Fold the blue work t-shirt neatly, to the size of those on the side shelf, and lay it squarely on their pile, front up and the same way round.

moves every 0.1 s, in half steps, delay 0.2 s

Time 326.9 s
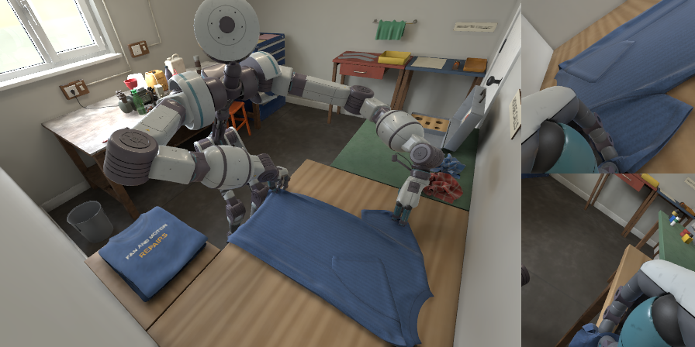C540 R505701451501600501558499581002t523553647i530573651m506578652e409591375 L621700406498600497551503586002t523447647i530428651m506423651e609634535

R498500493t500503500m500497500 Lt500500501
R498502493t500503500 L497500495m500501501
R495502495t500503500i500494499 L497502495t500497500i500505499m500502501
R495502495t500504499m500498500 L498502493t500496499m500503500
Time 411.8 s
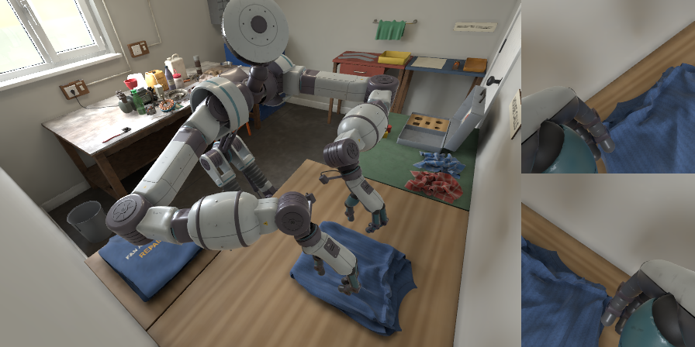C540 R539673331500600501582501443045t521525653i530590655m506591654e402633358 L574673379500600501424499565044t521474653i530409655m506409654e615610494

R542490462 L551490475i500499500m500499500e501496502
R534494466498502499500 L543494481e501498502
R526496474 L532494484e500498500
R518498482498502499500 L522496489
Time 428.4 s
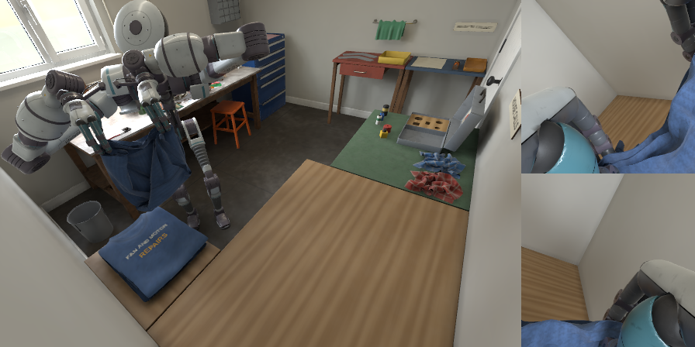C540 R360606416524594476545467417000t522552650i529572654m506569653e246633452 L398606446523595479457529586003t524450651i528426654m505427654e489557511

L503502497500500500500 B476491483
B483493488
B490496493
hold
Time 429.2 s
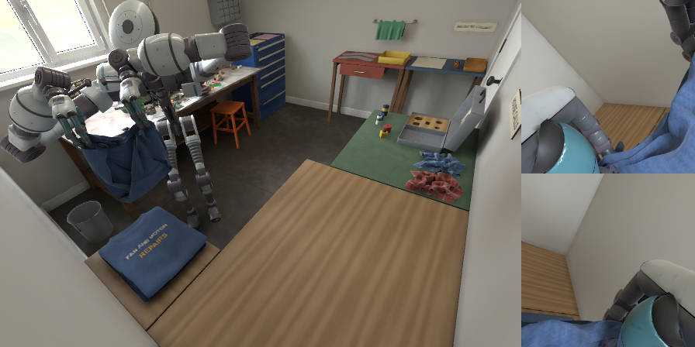C540 R340606427522594475539467414000t522552650i529572654m506569653e225633474 L380607455521595477463529588003t524450651i528426654m505427654e471557514

hold
hold
hold
hold
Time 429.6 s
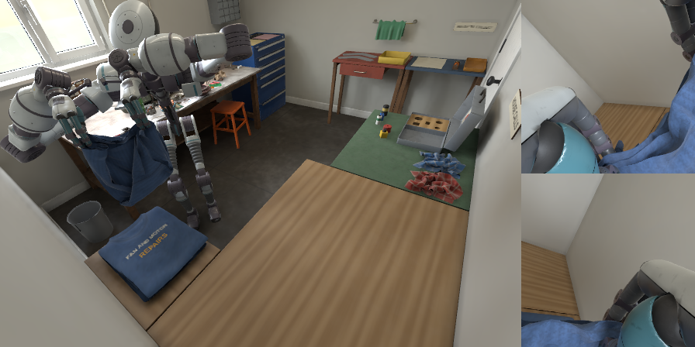C540 R339606427522594475539467414000t522552650i529572654m506569653e225633474 L380606455521595477463529588003t524450651i528426654m505427654e471557514

hold
hold
hold
hold
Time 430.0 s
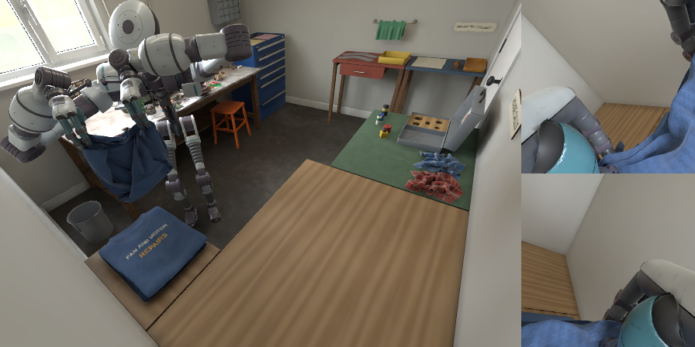C540 R340607427522594475539468414000t522552650i529572654m506569653e225633474 L380606455521595477463529588003t524450651i528426654m505427654e471557514

hold
hold
hold
hold
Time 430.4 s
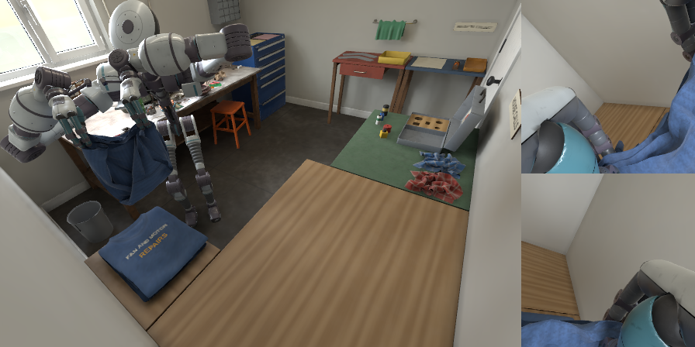C540 R340606427522594475539468414000t522552650i529572654m506569653e225633474 L380606455521595477463529588003t524450651i528426654m505427654e471557514

hold
hold
hold
hold
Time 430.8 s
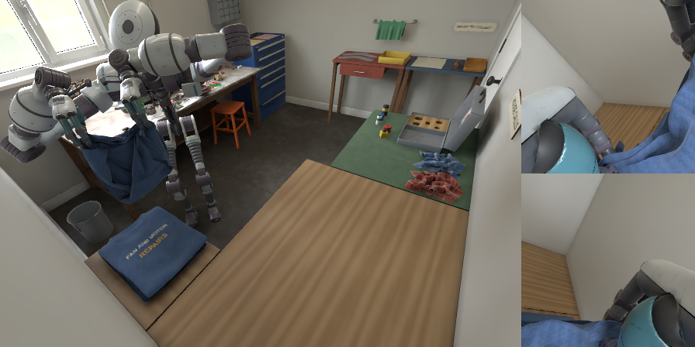C540 R340606427522594475539468414000t522552650i529572654m506569653e225633474 L380606455521595477463529588003t524450651i528426654m505427654e471557514

hold
hold
hold
hold
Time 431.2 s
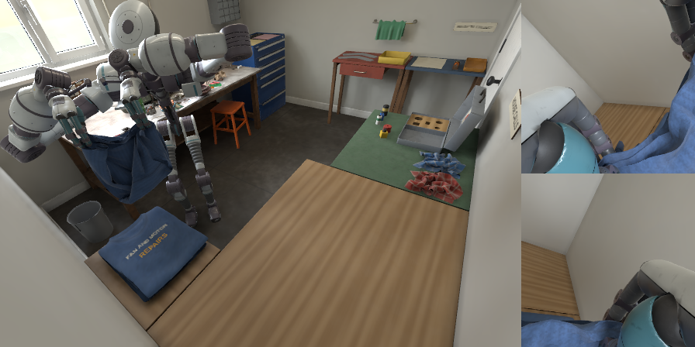C540 R340606427522594475539468414000t522552650i529572654m506569653e225633474 L380606455521595477463529588003t524450651i528426654m505427654e471557514

hold
hold
hold
hold
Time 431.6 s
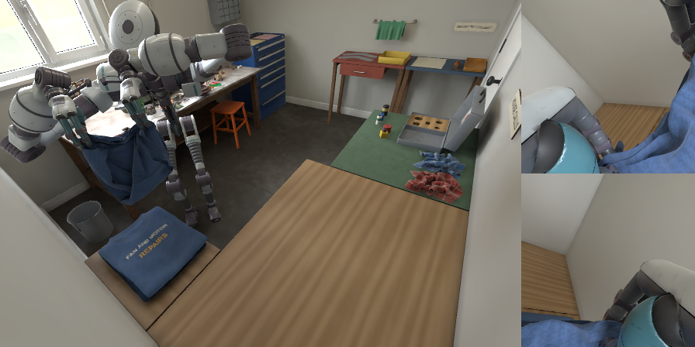C540 R340606427522594475539468414000t522552650i529572654m506569653e225633474 L380606455521595477463529588003t524450651i528426654m505427654e471557514

hold
hold
hold
R504500495 L504500495
R508500488 L505500489
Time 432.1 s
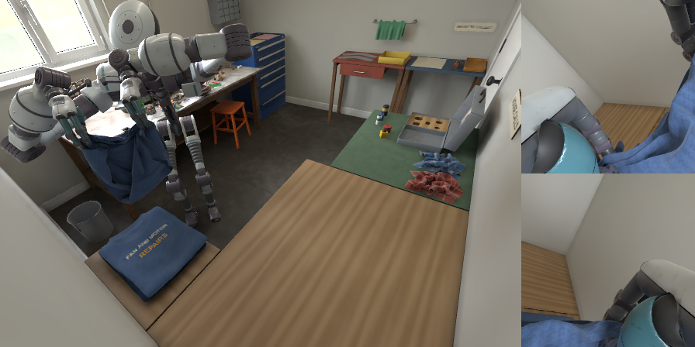C540 R340606427522594475539468414000t522552650i529572654m506569653e225633474 L380606455521595477463529588003t524450651i528426654m505427654e471557514

R512500479500498500500 L509500482500498500500
R516500471 L513500477500496500500
R518500466500496500500 L515500469500496500500
R522500458500496500500 L518500466500496500500
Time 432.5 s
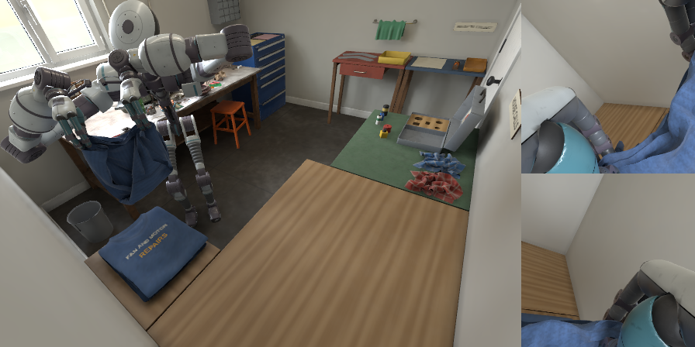C540 R341606425522594475540468414000t522552650i529572654m506569653e226634473 L381606453522595477463529588003t524450651i528426654m505427654e472558514

R528500452500494500500 L522500458500496500500e504504501
R534500445500494500500 L526498453498494499500e504502501
R533498443498494499500 L529498450498494499500e504504501
R535498443498494499500 L528500452500494500500e502508499
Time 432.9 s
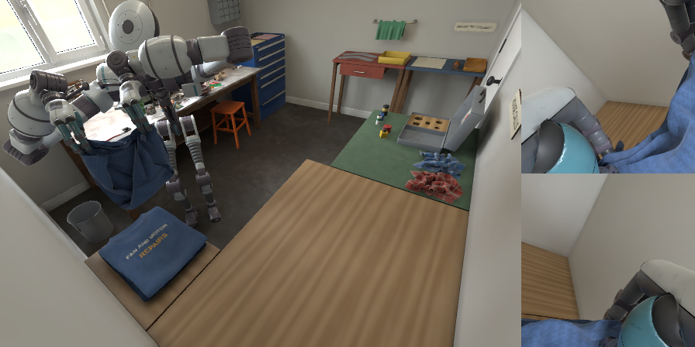C540 R345607416523594476543468415000t522552650i529572654m506569653e232634469 L384607446522595479460529587003t524450651i528426654m505427654e472559514

R535500443498494499500 L526500451499494502500e499510496
R535498443498494499500 L526498453498494501500e501508496
R535498443498494499500 L529500454498494499500e501508496
R537500444499494498500 L529500454498494499500e499508496
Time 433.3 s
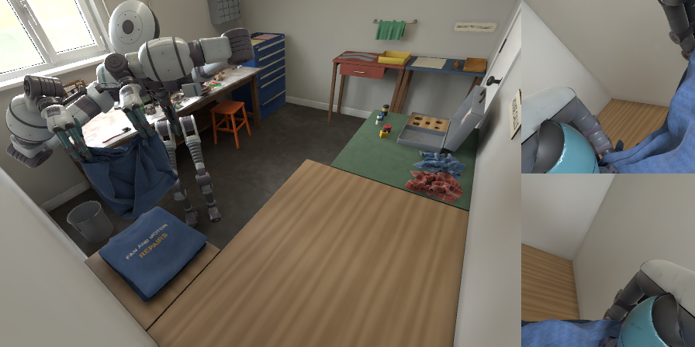C540 R352606404524594477547468418000t522552650i529572654m506569653e240635464 L390606435523595480456528585003t524450651i528426654m505427654e472561514

R538502446499494498500 L530500452498494499500e499508496
R538500446498494499500 L530500452498494499500e497506495
R538498446498494499500 L531498455498494499500e497506495
R538500446498494499500 L531500457498494499500e499506496
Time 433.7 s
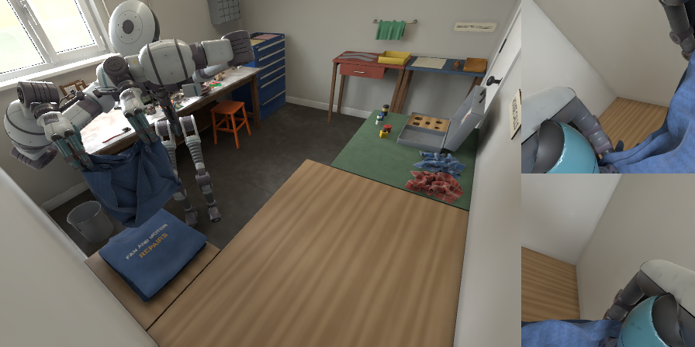C540 R360607393525594479551468420000t522552650i529572654m506569653e248634460 L396607426524595481452529583003t523450651i528426654m505427654e472562513

R538498446498494499500 L531500455498494499500
R540498447498494499500 L531500455498492499500
R542502447498494499500 L531500455500492500500
R542502447499494498500 L531500455498492499500e494504492
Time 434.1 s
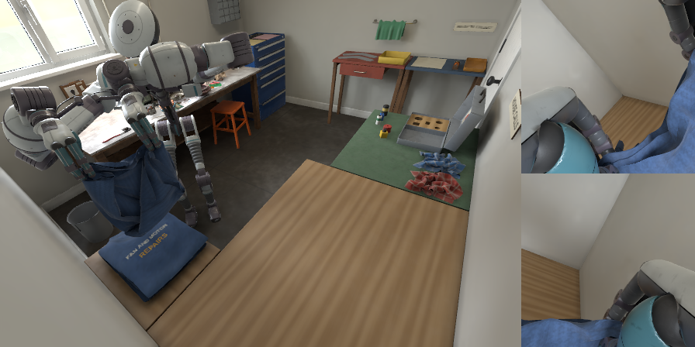C540 R368606381526594480555468422000t522552650i529572654m506569653e258632456 L402606416525595482448529580003t523450651i528426654m505427654e472563511

R542500447499492498500 L533500455498494499500e492502492
R542500447498492499500 L533500457498494499500e492504492
R544502448498494499500 L533502457498492499500e491506489
R544502448499494498500 L533504457498492499500
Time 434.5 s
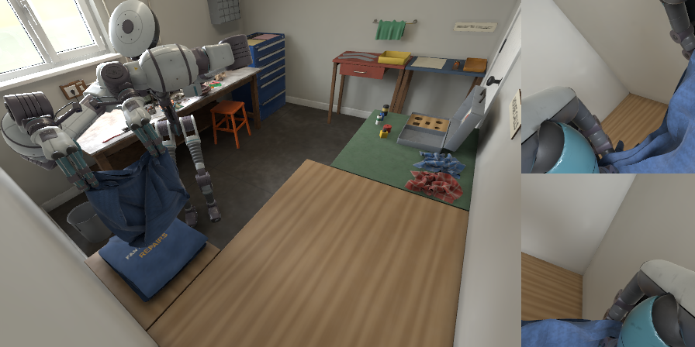C540 R376607370527594481558468425000t522552650i529572654m506569653e268630452 L409607406526595484444529577003t523450651i528426654m505427654e470565509

R544502448497494497500 L533502455498494499500
R543502450496494499500 L535504458498494499500
R545502452496494499500 L537502458497494497500
R544502454 L539502459497494497500e492506492
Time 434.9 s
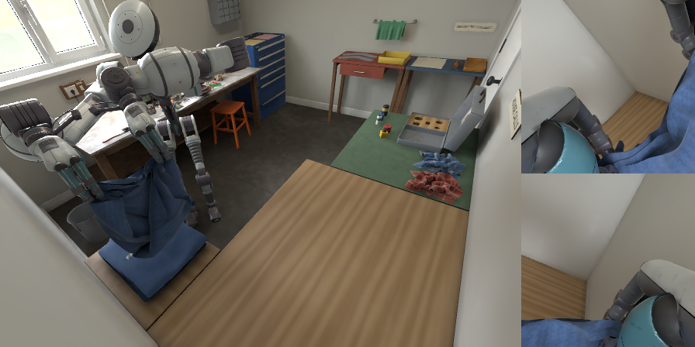C540 R385607359529594482562468429000t522552650i529572654m506569653e280626450 L416607397527595485440529574003t523450651i528426654m505427654e468567507

R543504456499496498500 L539504459e492504492
R543506456 L538506461498498499500e494506492
R545510459497498497500 L540510461497498497500e496510493
R544514461 L540514461497498497500e498514493
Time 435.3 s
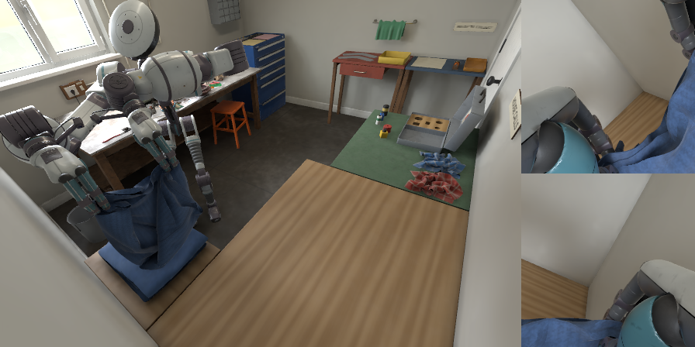C540 R394608349530594483565467431000t522552650i529572654m506569652e292621448 L423608388529595485437530572003t523450651i528426654m505427654e466568504

R539516463497500497500 L537516465497498497500e498514493
R534514468497500497500 L533516472e500514494
R528514475 L527516478497500497500e501512496
R524512480497500497500 L522512481
